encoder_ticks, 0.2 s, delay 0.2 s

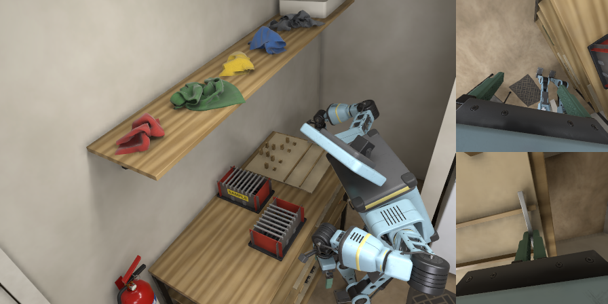R joints 103 136 -106 98 -85 64 1, 38 -712 858, 0 -1 -100, -65 -76 1, 7. L joints 8 122 31 127 121 -80 48, 365 318 1085, 0 0 -100, 0 -100 0, 110. Torso joints 422. Base. Camera 643 1025 2275, 0 -79 -62, -98 11 -14
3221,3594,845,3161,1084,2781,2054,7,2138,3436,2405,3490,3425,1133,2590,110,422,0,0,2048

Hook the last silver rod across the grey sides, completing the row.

3190,3617,926,3213,1099,2834,2087,0,2141,3436,2407,3488,3427,1130,2589,110,420,0,0,2048
